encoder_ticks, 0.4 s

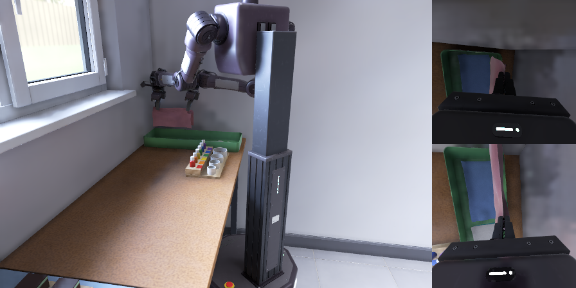R joints 19 -6 -32 80 19 -80 -32, 569 -6 203, 34 4 -94, 67 -71 21, 2. L joints 38 -7 -2 52 -4 -68 53, 705 124 203, 36 -13 -93, 64 -69 34, 2. Torso joints 920. Base. Camera -977 951 606, 75 -57 -33, -60 -80 1
2261,1982,1686,2957,2268,1136,1683,2,2481,1973,2029,2637,2004,1270,2653,2,920,0,0,2048

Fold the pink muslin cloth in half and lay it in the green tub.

2262,1983,1685,2959,2270,1135,1682,3,2482,1974,2027,2636,2000,1271,2657,3,874,0,0,2048
